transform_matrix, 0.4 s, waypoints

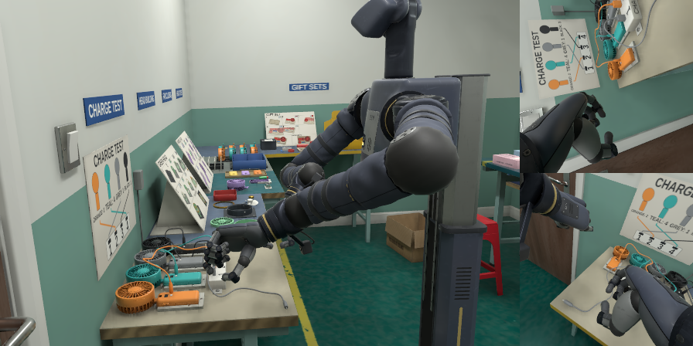R 377 120 108, 2 38 -93, 97 24 11, 7, tips 17 31 106, 18 63 108, 6 43 74, -10 40 66, -21 39 59. L 506 338 143, 56 60 -58, -73 68 0, 17, tips 17 -24 106, 17 -69 108, 7 -44 74, -10 -40 66, -21 -39 59. Base. Camera 397 1113 521, 1 -98 -21, -100 -1 -3
right matrix: -0.261 0.965 0.017 0.377 0.896 0.236 0.377 0.120 0.359 0.114 -0.926 0.108; gripper: 0.007; thumb: 0.017 0.031 0.106; index: 0.018 0.063 0.108; middle: 0.006 0.043 0.074; ring: -0.010 0.040 0.066; little: -0.021 0.039 0.059
left matrix: -0.396 -0.731 0.556 0.506 -0.422 0.682 0.597 0.338 -0.816 0.002 -0.578 0.143; gripper: 0.017; thumb: 0.017 -0.024 0.106; index: 0.017 -0.069 0.108; middle: 0.007 -0.044 0.074; ring: -0.010 -0.040 0.066; little: -0.021 -0.039 0.059
base: 0.000 0.000 0.000

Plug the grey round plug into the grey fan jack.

right matrix: -0.096 0.994 -0.057 0.368 0.842 0.112 0.528 0.164 0.531 0.003 -0.847 0.046; gripper: 0.008; middle: 0.006 0.043 0.073; little: -0.022 0.039 0.059
left matrix: -0.396 -0.731 0.556 0.506 -0.421 0.683 0.597 0.338 -0.816 0.002 -0.578 0.143; thumb: 0.016 -0.024 0.106; middle: 0.006 -0.044 0.074
